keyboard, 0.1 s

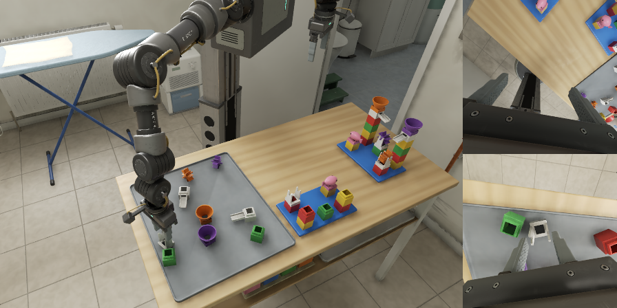R -207 873 592, 0 100 0, -73 0 69, 44. L 315 542 1139, 0 100 0, -53 0 -85, 110. Base. Camera 953, 0 68 74, 100 -1 0

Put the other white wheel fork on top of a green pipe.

R> d1 f7
